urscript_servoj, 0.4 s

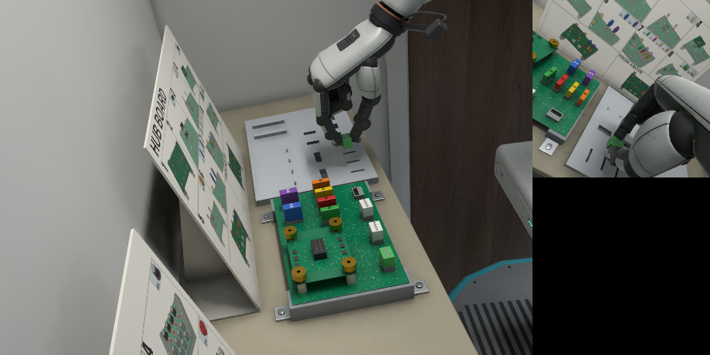R joints 7 -23 138 9 33 -34, 484 -1 69, 4 0 -100, 99 10 4, 1, tips 21 51 176, 23 83 178, 9 64 89, -15 61 79, -31 59 72. Torso joints 393. Camera 528 809 561, 11 -82 -57, -99 -2 -17
servoj([0.1242, -0.4069, 2.4035, 0.1499, 0.5695, -0.5882])
rq_move(253)
set_thumb([0.021, 0.051, 0.176])
set_index([0.023, 0.083, 0.178])
set_middle([0.009, 0.064, 0.089])
set_ring([-0.015, 0.061, 0.079])
set_little([-0.031, 0.059, 0.072])
set_torso([0.393])

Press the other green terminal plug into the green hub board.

servoj([-0.1637, -0.4145, 2.4157, -0.2247, 0.5297, 0.0016])
rq_move(255)
set_thumb([0.022, 0.064, 0.172])
set_index([0.025, 0.070, 0.173])
set_ring([-0.015, 0.062, 0.079])
set_little([-0.030, 0.059, 0.072])
